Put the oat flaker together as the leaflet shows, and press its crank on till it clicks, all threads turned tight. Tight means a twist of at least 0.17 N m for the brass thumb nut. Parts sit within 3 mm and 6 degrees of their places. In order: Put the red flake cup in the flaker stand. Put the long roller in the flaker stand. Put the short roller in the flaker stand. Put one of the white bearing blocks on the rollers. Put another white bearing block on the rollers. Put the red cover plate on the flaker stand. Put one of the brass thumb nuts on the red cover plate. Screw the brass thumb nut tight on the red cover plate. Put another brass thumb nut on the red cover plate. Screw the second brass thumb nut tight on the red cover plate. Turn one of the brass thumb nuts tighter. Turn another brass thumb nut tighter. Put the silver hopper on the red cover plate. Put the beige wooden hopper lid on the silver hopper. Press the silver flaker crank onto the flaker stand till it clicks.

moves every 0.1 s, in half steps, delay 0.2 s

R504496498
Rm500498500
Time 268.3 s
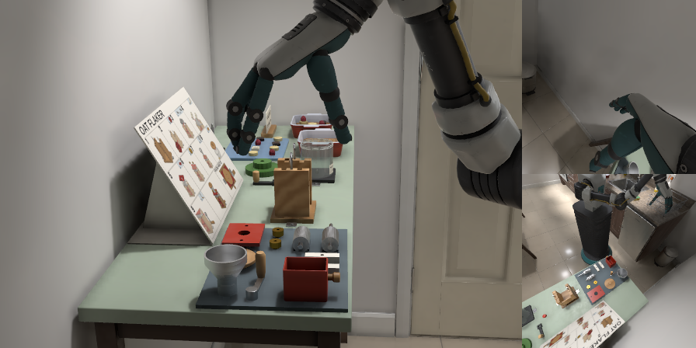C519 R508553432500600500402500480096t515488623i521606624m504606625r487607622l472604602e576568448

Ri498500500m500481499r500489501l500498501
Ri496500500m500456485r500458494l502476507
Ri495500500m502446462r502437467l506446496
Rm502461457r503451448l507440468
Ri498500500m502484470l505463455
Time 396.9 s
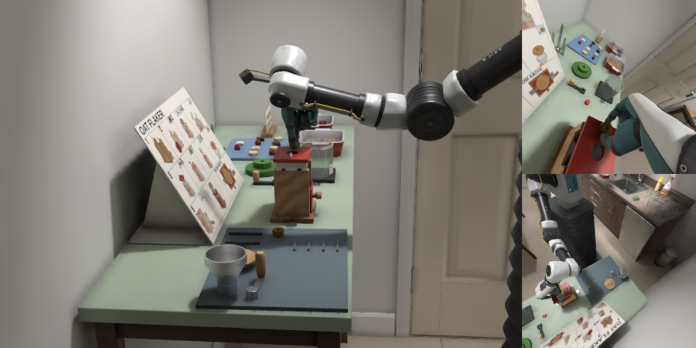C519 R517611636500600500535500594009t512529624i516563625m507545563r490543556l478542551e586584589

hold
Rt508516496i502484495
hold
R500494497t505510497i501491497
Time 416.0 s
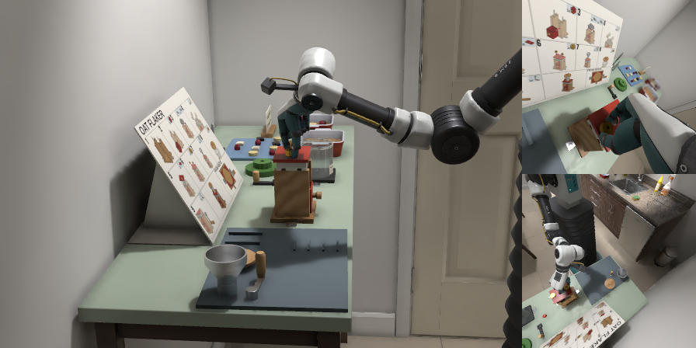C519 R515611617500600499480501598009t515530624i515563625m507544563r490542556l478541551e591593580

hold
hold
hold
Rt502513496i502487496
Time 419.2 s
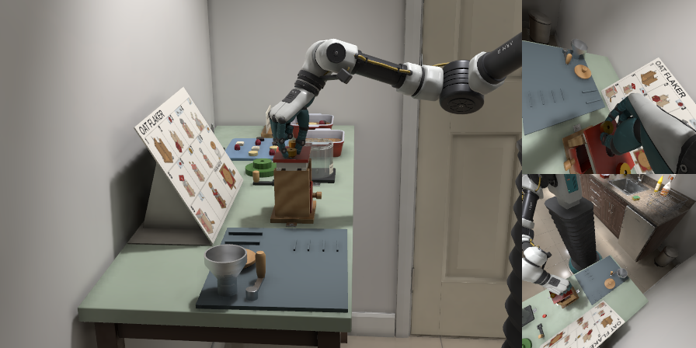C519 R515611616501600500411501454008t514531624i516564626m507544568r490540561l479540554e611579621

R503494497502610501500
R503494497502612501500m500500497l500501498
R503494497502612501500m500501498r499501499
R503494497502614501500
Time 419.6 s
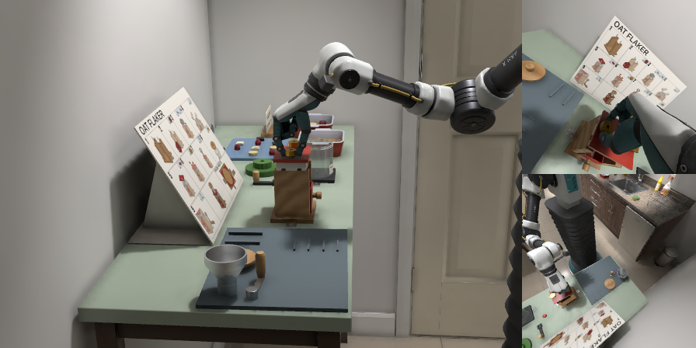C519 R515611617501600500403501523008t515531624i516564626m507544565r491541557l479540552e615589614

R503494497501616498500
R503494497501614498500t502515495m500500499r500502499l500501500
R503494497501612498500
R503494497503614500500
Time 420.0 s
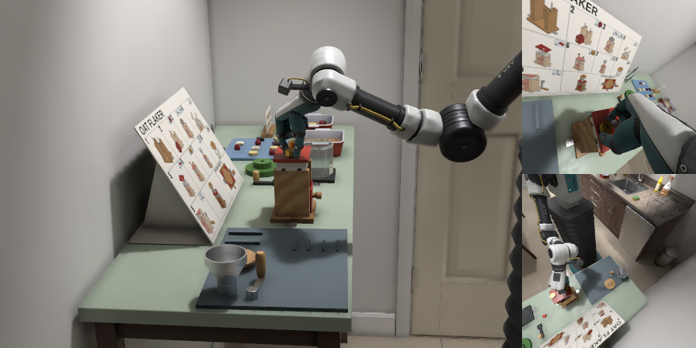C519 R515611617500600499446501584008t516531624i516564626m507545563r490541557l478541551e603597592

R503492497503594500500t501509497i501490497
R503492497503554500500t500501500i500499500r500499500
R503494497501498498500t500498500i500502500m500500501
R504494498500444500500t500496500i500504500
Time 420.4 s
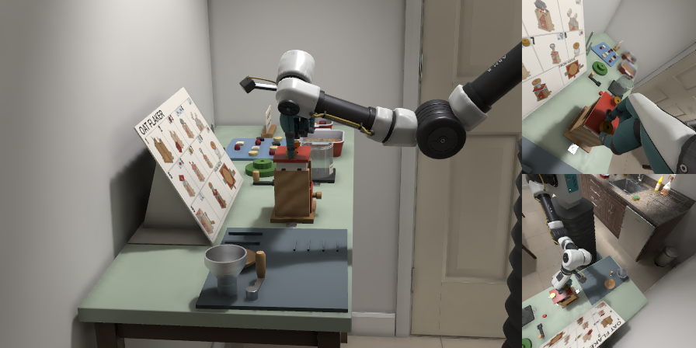C519 R515611616500600500512500599010t515530624i515564626m507545563r490543556l478542551e586590577

R504496498500406500500
R504496498500390500500i500502500
R503496500500388500500m500499504r500499502l501498502
R501496498500390500500t500499500m500500506r500499506l500499503
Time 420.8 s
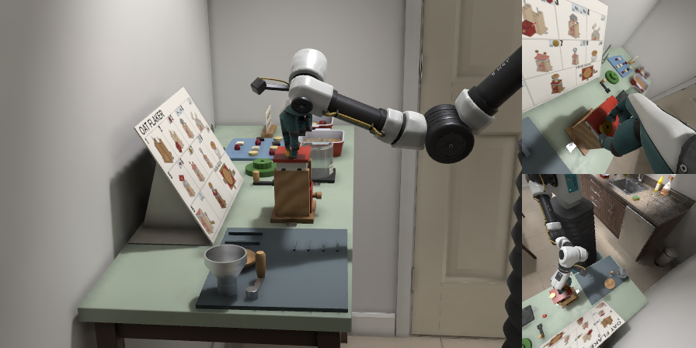C519 R515611616501600500462501592015t515526624i515568626m507545564r490542556l478542551e597596585

R501496498499388502500m500500506r500499506l500498506
R501496496499388502500m500500502r500499503
R503496497499388502500m500500502r500500502l500500503
R503496497499390502500m500500502r500500502l501500502
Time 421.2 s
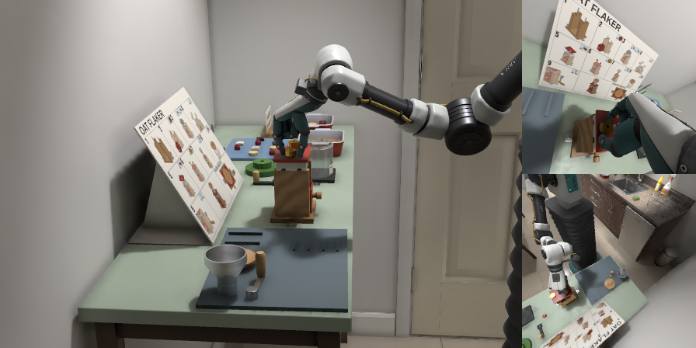C519 R515611617501600501409501541016t515526624i515569626m507544570r490540562l478539557e611594606

R501494498497390500500
R500494497497398500500m499500502r500500502
R498494499497402500500m499500502r500500502l500500501
R498496499497402500500
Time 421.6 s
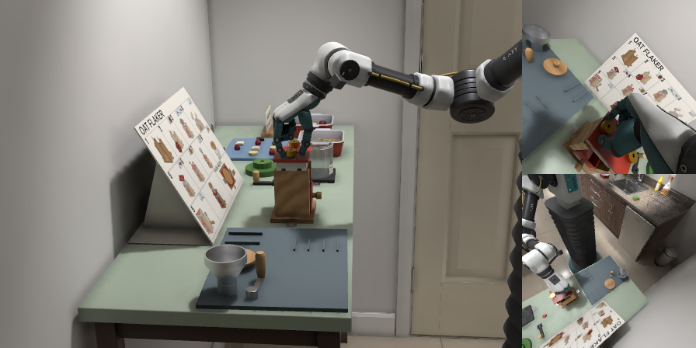C519 R515611616501600501403501477016t515526624i515569626m507544571r490540564l479539559e616584619

R500496500497402500500t500503500i500495499m500500502
R501496498499402502500t500504500i500494499
R501496498500400500500t500504500i500495500
R501494496500424500500t500504500i499500500
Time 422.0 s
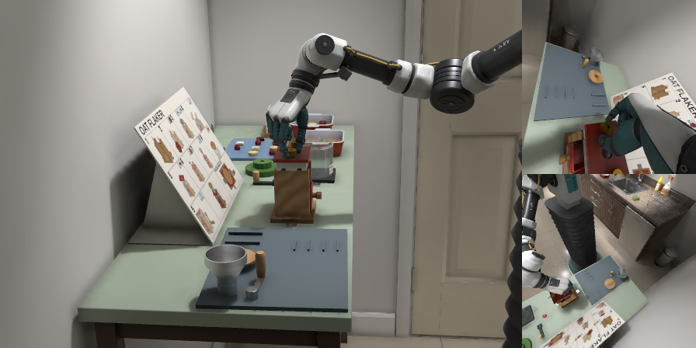C519 R515611617500600500437501422013t515527624i516567625m506544574r490540566l479539559e605578618

R502494494500460500500
R504496498502512501500t500505499i501494499
R506498500503560500500t501511497i502488497m500500497r500500497l500500498
R506498500503590500500t501515496i502485496l501500497
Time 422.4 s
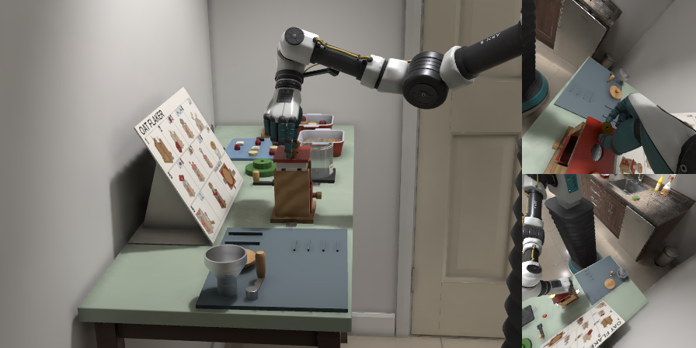C519 R514611616500600500474500403012t515528625i515566625m506544574r490540566l479539560e589572609

R505496497500598500500t502516495i502484495m500500497r500500497
R504496498499598502500m500500497r500500497l501501497
R503496497499598502500t503515495i503483494m500500497r500500497
R503496497502598501500m500500497r500500497l500500498
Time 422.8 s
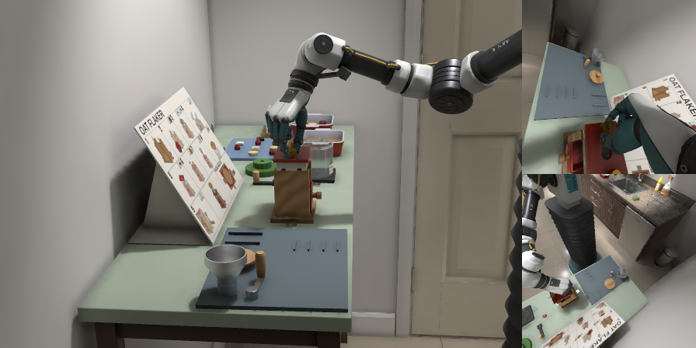C519 R515611617501600501426501433009t514530624i515564625m506544571r490540563l479539557e605578618

R504496495502602501500m500500497r500500497l500500498
R504496495502608501500
R503496497502612501500t503514496m500500497r500501498l500501498
R503494497502614501500
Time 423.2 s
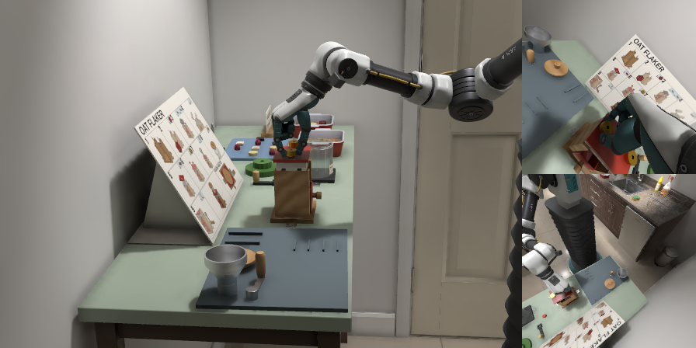C519 R515611617501600500400501493008t514531624i516564625m506544567r490540559l479540554e615583619

R503494497502614501500t503514496m500500497r499501498l500501498
R503496497501614498500
R503496497501614498500
R503494497501614498500i502484495m500501499r500502499
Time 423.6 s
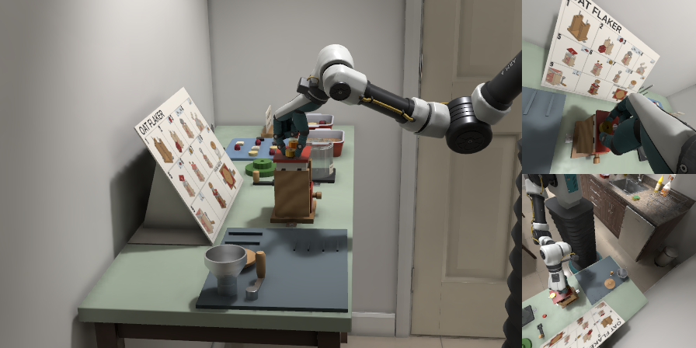C519 R515611617500600499429501571009t516530624i516564625m506544563r490541556l478541551e605597595

R503494497503612500500
R503494497503610500500
R503494497503578500500
R503494497503538500500
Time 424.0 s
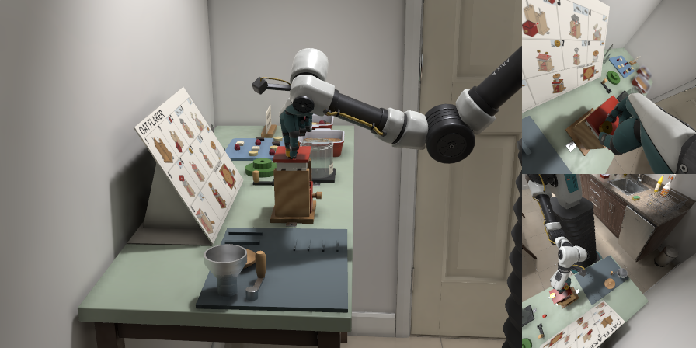C519 R515611617500600499488501599009t516530624i516564625m506545563r490543556l478541551e593595582

hold
hold
Rt501512496i502486495
R503494497500492500500t500505499i500494499
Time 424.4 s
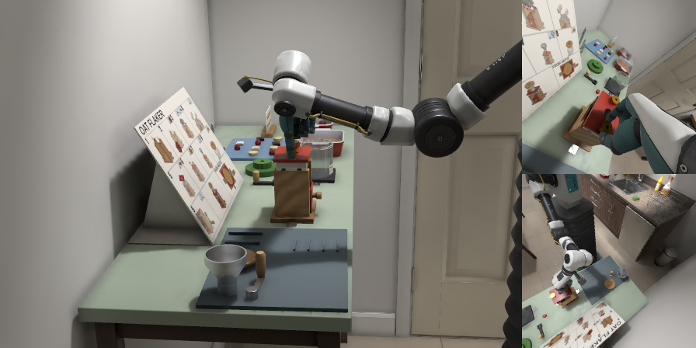C519 R515611616500600500513500599009t516530624i515564625m506545562r490543556l478541551e586590577

R503496497500458500500t500499500i500501500
R503496497500420500500t500497500i501503500
R504496498500394500500i501502500
R503494500500390500500i500501500
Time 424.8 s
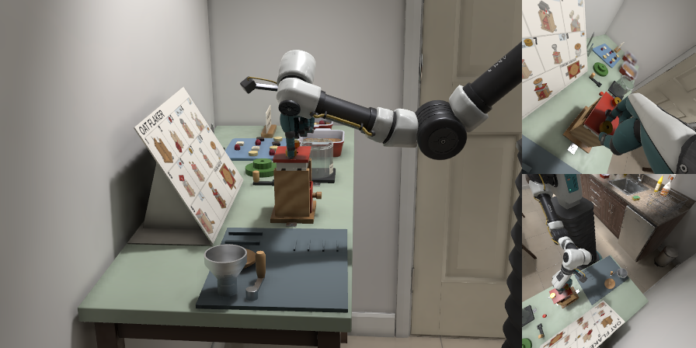C519 R515611616500600500496500600011t516530624i515566625m506545562r490543556l478541551e588591578

R503496500500388500500t500499500
R501496498500388500500
R501496498499388502500t500499500m500499504r500499502l500499502
R501496496499388502500t499498500m500499506r500498506l500498505
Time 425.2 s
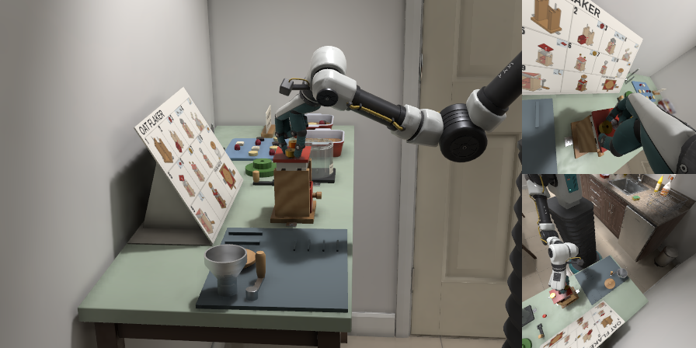C519 R515611617501600501423500564014t516527624i515568625m506545562r490543556l478541551e606597597

R503496497497390500500i500501500m500500506r500499505l500499504
R503496497497390500500m500500504r500499503
R501496498497396500500m500501503r500500502l501500502
R500496500499400502500m500500502r500500502
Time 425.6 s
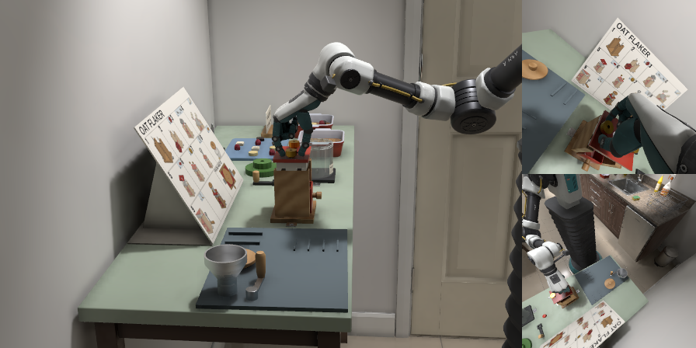C519 R515611616501600501400501503016t515526624i515568625m506544569r490541561l478540555e615589614

R500496500499404502500m500500502r500500502
R499494502499402502500m500500502r500500502l500500502
R500496500498402499500t500504500i500495500m500499503r500499503l500499503
R500496497500400500500
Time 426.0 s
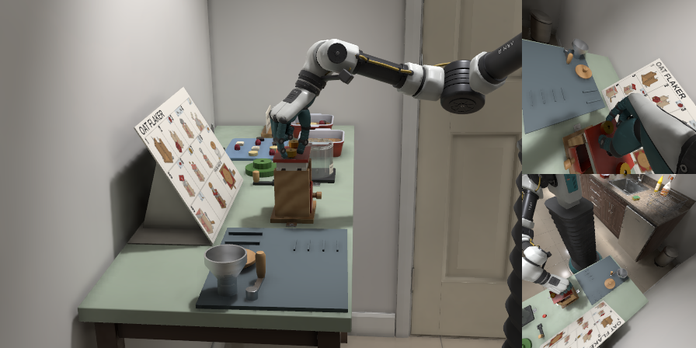C519 R515611616500600501420501439016t515525624i515569625m506544571r490541563l479540557e611579621

R501496496500410500500i500495500
R502494494500444500500t500503500i500500499
R505494497500490500500i501495499
R506496500502542501500t500510498i501489497m500500498r500500498l501501498
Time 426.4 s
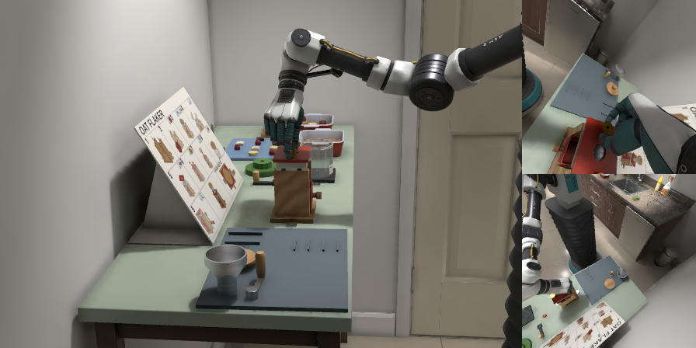C519 R514611616500600500473500404012t516527624i515565626m506543574r490540566l478539560e590572609

R504498501503580500500t501516495i502484495m500500497r500500497
R504496498500596500500t502517495i502483495m500500497r500500497l501500497
R504496498499598502500t502515495m500500497r500500497l501500497
R501496498499598502500m500500497r500500497
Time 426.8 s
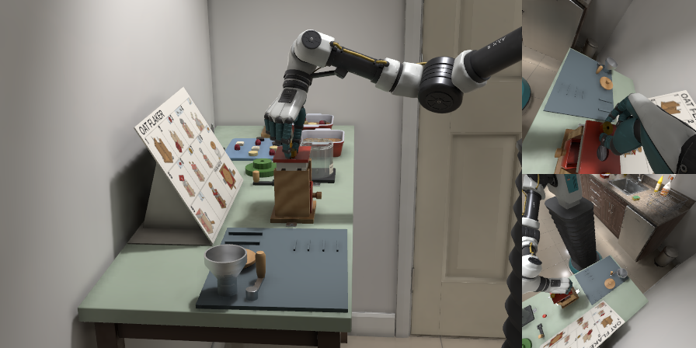C519 R515611616501600501437501423009t515530624i515564625m507543571r490540563l479539557e603577617

R501496498500598500500t502513496i503483494m500500497r500500497l500500498
R501496498502602501500m500500497r500500497l500500498
R501496498502606501500
R503496500502610501500m500500497r500501498l500501498
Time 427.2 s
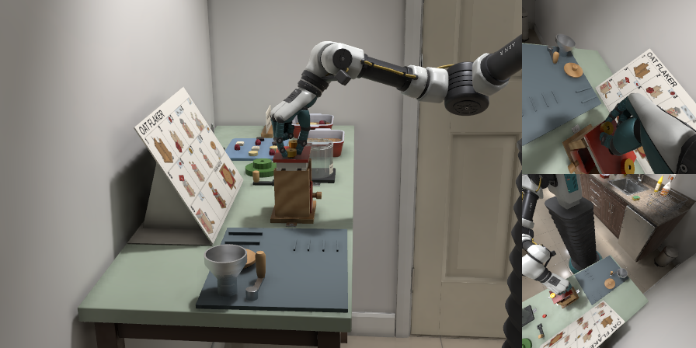C519 R515611616501600500403501477008t515530624i516564625m507543567r490540560l479539554e615582620

R503496500502612501500
R503496500503614500500
R504496498501614498500i502483494m500501498r499501498l500501499
R504496498501614498500
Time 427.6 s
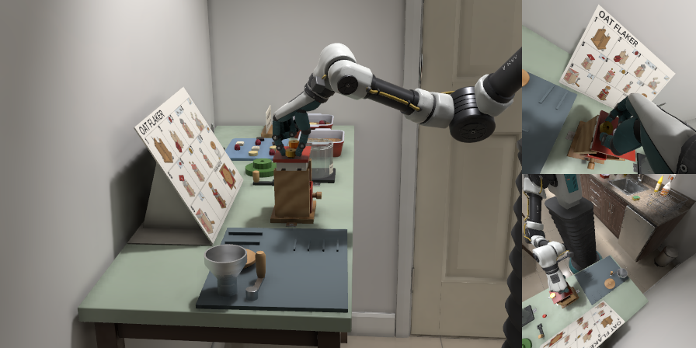C519 R514611616500600499409500541008t515530624i516564625m507543565r490541558l479540553e613592609

R504496498501614498500
R505496497501612498500t503514496m500501499r500502499l500501499
R505496497501612498500
R504494495503594497500t501508498i501491498r500501500
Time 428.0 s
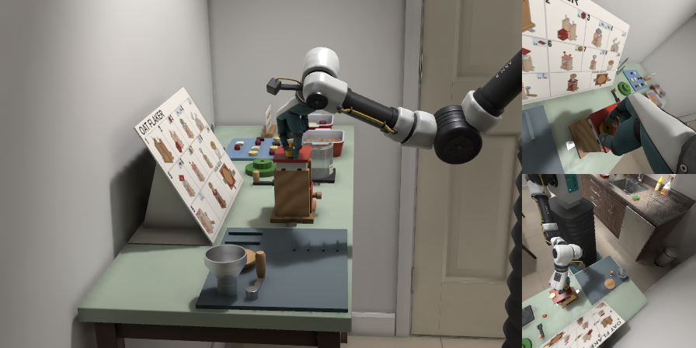C519 R514611617500600499462501593009t515530624i515563625m507544563r490542556l478541552e599597587

R504494495503554497500t499501500i500499500m500499501r500499500l500499501
R504496495501500498500t499498500i500502500
R504496498500444500500t500497500i500502500r500499500
R504496498500408500500
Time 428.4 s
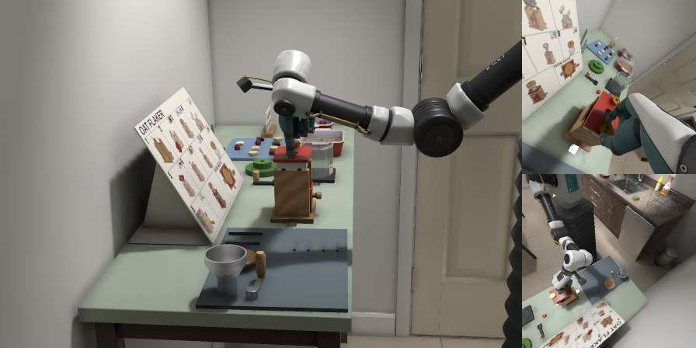C519 R514611616500600500512500599010t515529624i515565625m507544563r490542556l478541551e586590577

R503496500502390501500
R501496498500388500500
R501496498500390500500
R501496498499390502500m500500502r500499502l501500502
